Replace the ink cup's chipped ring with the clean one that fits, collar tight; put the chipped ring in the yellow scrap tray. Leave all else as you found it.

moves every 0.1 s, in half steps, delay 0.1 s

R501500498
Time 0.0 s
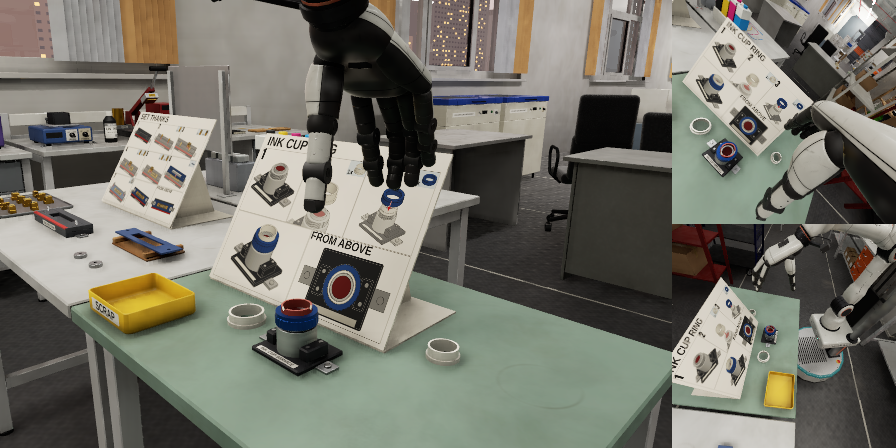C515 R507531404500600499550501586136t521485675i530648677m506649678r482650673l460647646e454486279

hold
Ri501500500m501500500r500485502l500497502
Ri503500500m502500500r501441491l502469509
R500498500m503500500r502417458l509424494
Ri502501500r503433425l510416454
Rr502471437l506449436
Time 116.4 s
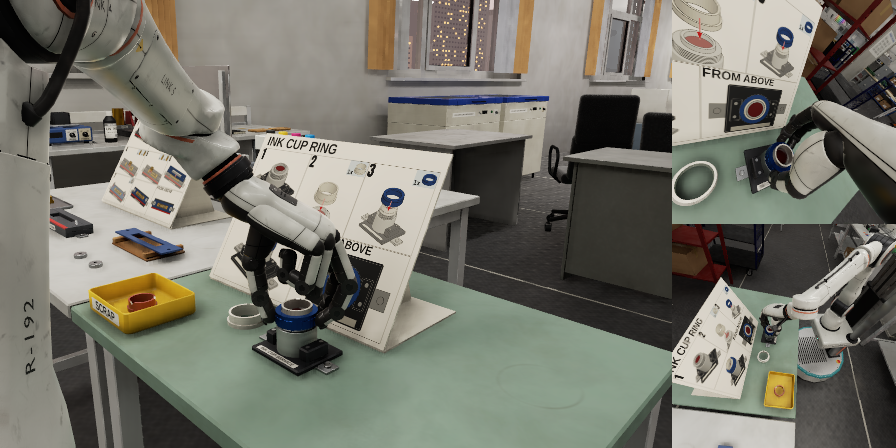C515 R489578420500600501599500483051t521530677i533602678m509602678r486561580l469559572e459489320

R501498503497602501500t504514498i499493499
R501498503497604501500i499492499
R501498503497598501500t504516497i499491498m500492497
R501498503499562502500i499491498m500492498
Rt503514497
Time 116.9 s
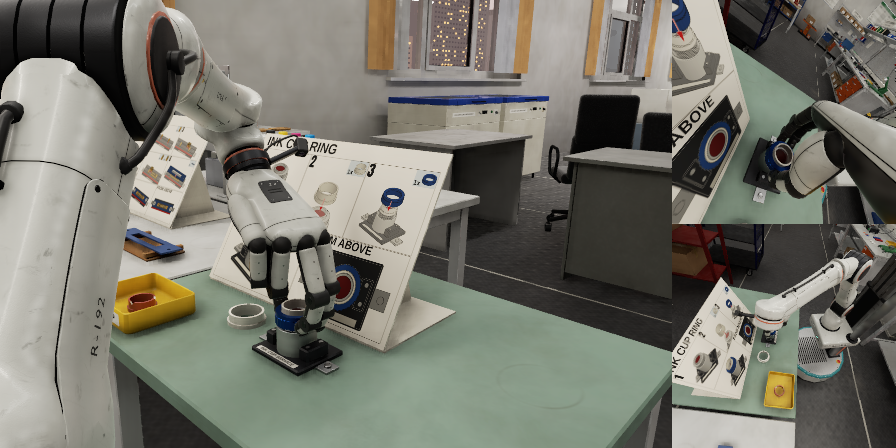C515 R488578421500600500553500415051t522531676i534604678m509603678r486561580l469559572e462500344

R502498501499502502500t503515497i499490498m500491497
Rt503516497i499489498m500490497
Rt503517497i499488498m500489497
R501498498500500500500t503519496
Ri498488498
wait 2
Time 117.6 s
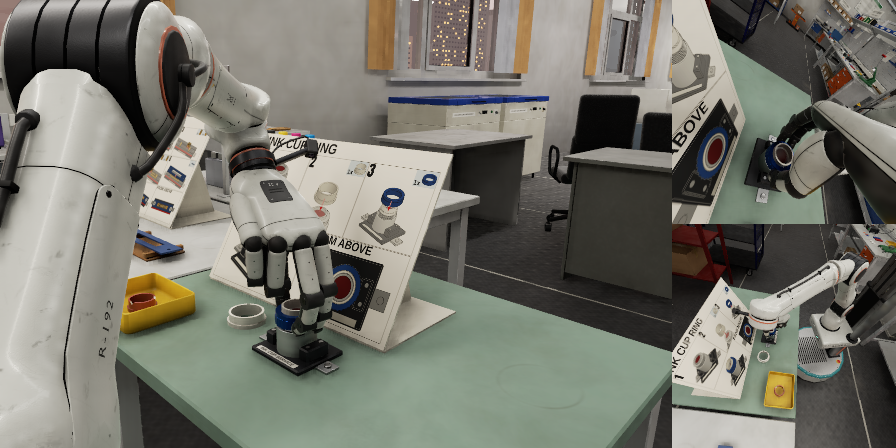C515 R488578421500600499551499414050t522531676i533603678m509602678r486561580l469559572e462501345

R501498498
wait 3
Rt502518496
Rt501509499i499495499m500495499
Rt500499500i500501500m500500501
Rm500501500
Rt500499500i500501500m500502500
Rt500498500i500502500m500502499
Rt500497500i500503500m500503500
Rt500494500i500505500m500505500r500500504l500500504
Ri500503500m500504500r500499506l500499505
Rt500497500i500501500r501495507l501496506
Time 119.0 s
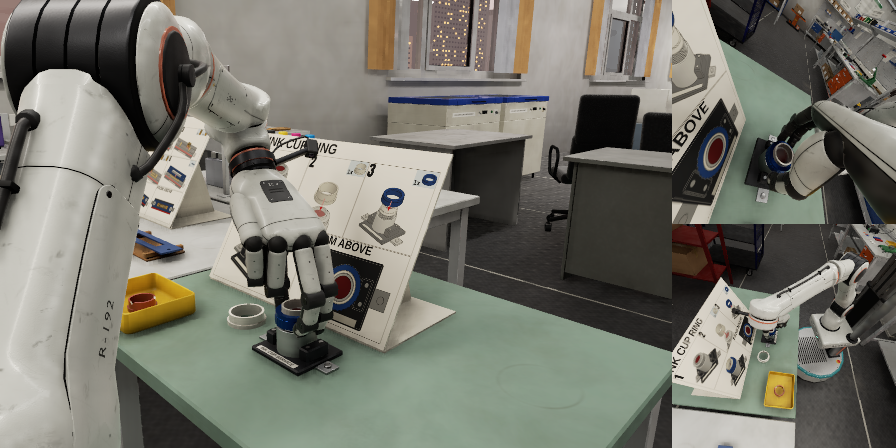C515 R488578421500600499551499414063t522525677i534610678m509609678r486561582l469559575e462501345

Rr500497507l501497506
R501498496502478501500t500495500i500505500m500505500r499501505l500500504
R501496498502444501500t500494500m500506500r499501505l500501504
R501494498500420500500
R499496497500406500500
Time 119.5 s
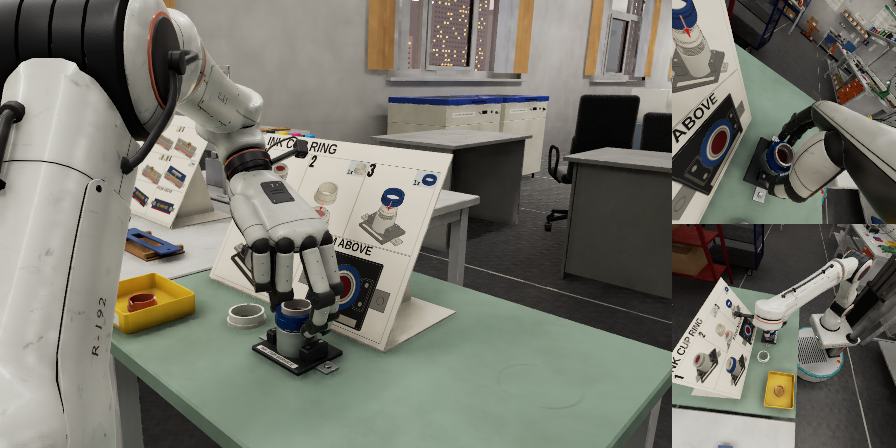C515 R489578421499600499578500438076t521518677i534614678m509615678r486558592l469556583e460495336

R499496497503400499500i500501500r500499501l501499501
R499494497503398499500r500499501
R499496497503400499500
R499496497503400499500
R500496496503402499500
